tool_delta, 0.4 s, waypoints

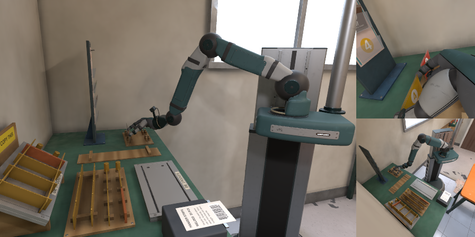R -228 351 1100, -84 49 -26, -30 0 96, 51, tips 15 1 124, 15 91 125, 6 43 74. Base. Camera 412, 1 25 97, 100 -2 0

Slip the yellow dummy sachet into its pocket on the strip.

R500500500499500500486t500506501i500493501m500500494 B500500500
